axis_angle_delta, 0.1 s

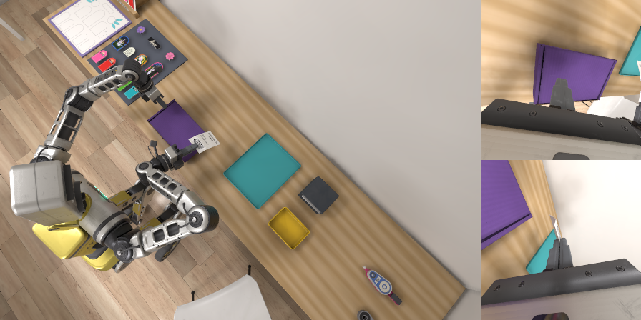R 467 -146 180, 92 -25 -31, 31 -5 95, 0. L 532 97 145, 4 -34 -94, -17 -93 33, 0. Base. Camera 343 -481 1130, 20 16 -97, 62 -78 0

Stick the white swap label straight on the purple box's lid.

right position: -0.6 5.6 -0.3; rotation: 0.20 -0.25 0.95 1.6; gripper: 0.4
left position: 0.0 0.0 0.0; gripper: 0.1
base: 0.0 0.0 0.0
